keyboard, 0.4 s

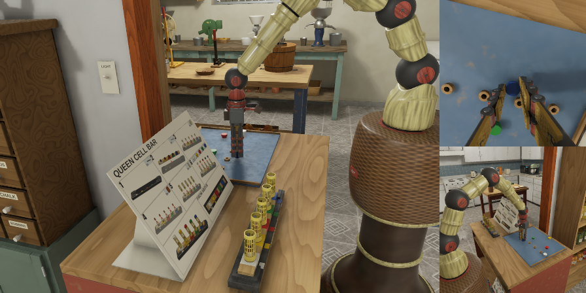R 46 550 1165, 0 100 0, -5 0 -100, 26. Base. Camera 595, -2 42 91, 100 4 0

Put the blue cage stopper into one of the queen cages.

> d14 r35 s51 e2 x8
